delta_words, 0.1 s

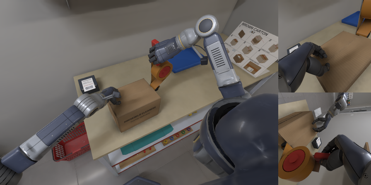R 81 376 500, -29 75 59, -84 10 -54, 16, tips 11 24 124, 17 55 125, 5 56 125, -12 58 122, -30 57 110. L -108 560 405, 40 90 16, 15 10 -98, 23, tips 18 -35 121, 21 -70 124, 4 -77 125, -12 -96 121, -27 -80 109. Base. Head -29 51. Camera 752, 0 77 63, 100 0 0

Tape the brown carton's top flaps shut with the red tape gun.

R left 33 up 2 near 18 tipaway 4 tipright 8 close 15t508541483i503483492m500490495r500497499l504494498 L right 2 down 6 near 2 tipnear 1 open 1t498505502i500499500m500504500r500503501l500500500 B500500500
